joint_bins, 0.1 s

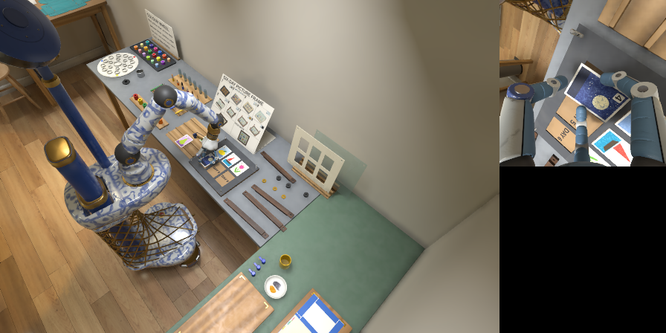R joints 5 39 0 107 -7 59 -8, 406 -58 871, -42 -6 -91, 90 10 -42, 56, tips 0 -33 146, 33 17 146, -34 17 146. Torso joints 544. Base. Camera 48 -1035 2186, 33 49 -81, 83 -56 0

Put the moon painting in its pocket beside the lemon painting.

128 129 128 128 128 127 128 74 128 128 128 128 128 128 128 128 128 128 128 128 128
